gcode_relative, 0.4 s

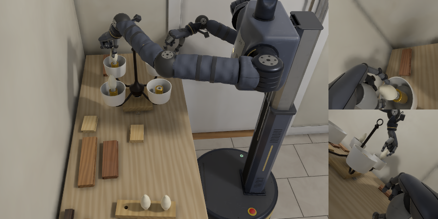R 393 -324 962, 47 24 -85, 76 38 53, 32, tips 15 14 124, 15 79 126, 6 44 74, -10 40 66, -21 39 60. L 652 -147 1065, 0 0 -100, -74 67 0, 11, tips -1 -29 124, 29 -66 125, 6 -45 70, -10 -42 61, -22 -41 56. Base. Camera 390 1093 1894, 2 -72 -69, -100 -2 0

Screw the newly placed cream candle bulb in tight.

T2 G91 G1 X-0.1 Y0.0 Z-0.4 A0.0 B0.0 C0.0 S6.9
T2 M100 (thumb) 9.9 -9.9 -1.7
T2 M100 (index) -8.4 9.2 -1.7
